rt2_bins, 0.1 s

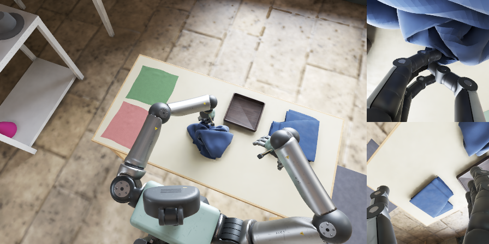R 458 -284 365, 1 0 -100, 58 82 0, 126, tips 0 -75 145, 23 74 147, 0 74 147, -23 74 147. L 641 70 52, 1 -1 -100, -60 80 -1, 0, tips 0 10 142, 23 10 141, 0 -5 148, -23 10 141. Base. Camera 67 -65 1443, 34 17 -93, 38 -92 -3

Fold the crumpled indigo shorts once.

0 128 128 128 128 128 128 0 128 128 128 128 128 128 128 128 128 128 128 128 129 128 131 128 128 128 255 128 128 128 128 128 128 128 128 128 128 128 128 128 128 128
